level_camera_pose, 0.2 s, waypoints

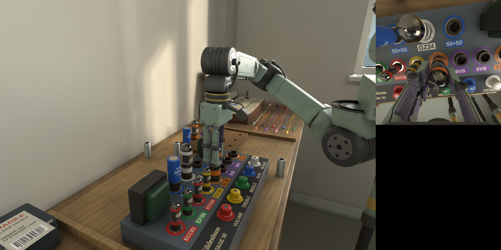R 72 283 582, -1 100 0, 58 1 81, 32. Base. Camera 432, 0 32 95, 100 1 0
R518571396499600500558501581032 B500500500

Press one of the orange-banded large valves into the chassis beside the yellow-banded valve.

R518570395500600500558500581047
